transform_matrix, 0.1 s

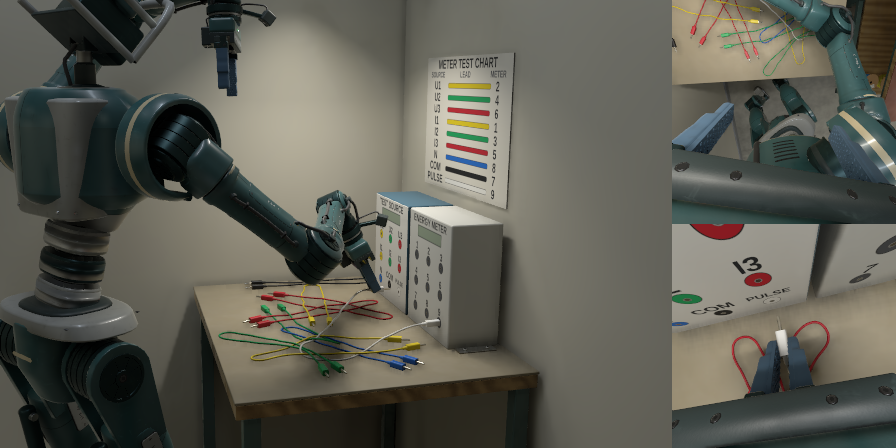R 579 -254 63, 38 -27 -89, -58 -81 -1, 11. L 257 -132 507, -8 -12 -99, -76 -63 14, 110. Base. Camera -770 -1243 520, 76 62 -19, 63 -77 1
right matrix: 0.719 -0.581 0.381 0.579 -0.518 -0.814 -0.265 -0.254 0.464 -0.007 -0.886 0.063; gripper: 0.011
left matrix: 0.645 -0.761 -0.076 0.257 -0.763 -0.634 -0.123 -0.132 0.046 0.137 -0.990 0.507; gripper: 0.110
base: 0.000 0.000 0.000

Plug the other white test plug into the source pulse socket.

right matrix: 0.716 -0.577 0.392 0.590 -0.513 -0.816 -0.265 -0.261 0.473 -0.011 -0.881 0.051; gripper: 0.000
left matrix: 0.645 -0.761 -0.076 0.257 -0.763 -0.634 -0.123 -0.132 0.045 0.137 -0.989 0.507
